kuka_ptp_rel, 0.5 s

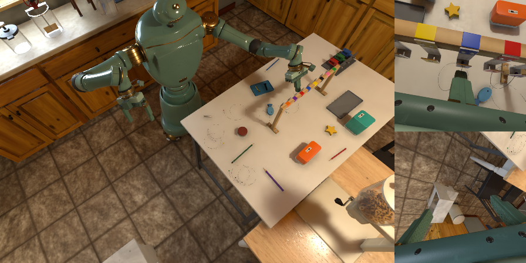R joints 135 70 -89 111 -126 115 -134, 511 -362 310, 48 -1 -87, 61 73 33, 110. L joints 76 37 -19 69 77 -116 -136, 691 446 165, 50 5 -87, 8 -100 -1, 0. Torso joints 233. Base. Camera 1116 -352 1153, -43 18 -88, 49 87 -6

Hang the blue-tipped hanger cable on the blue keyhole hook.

L: PTP_REL {A1 -0.08, A2 0.10, A3 0.06, A4 0.23, A5 0.20, A6 -0.23, A7 0.19}
L: GRIP(13.0)
